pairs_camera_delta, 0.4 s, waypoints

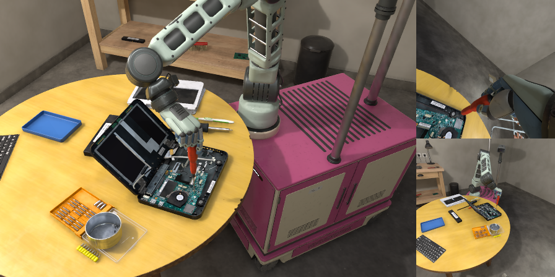R -44 21 839, 4 82 57, 81 30 -50, 3, tips 14 33 104, 16 62 108, 5 34 54, -8 32 49, -18 32 45. Camera 1523, 0 -75 -66

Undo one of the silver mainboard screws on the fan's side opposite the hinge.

position x=+5 y=-4 z=+3 rotation rx=-0.5 ry=+33.9 rz=+29.8 grip=-3 thumb thumb_x=+1 thumb_y=+12 thumb_z=-5 index index_x=+0 index_y=-14 index_z=-2 ring ring_x=+0 ring_y=+0 ring_z=+0 little little_x=+0 little_y=+0 little_z=+0
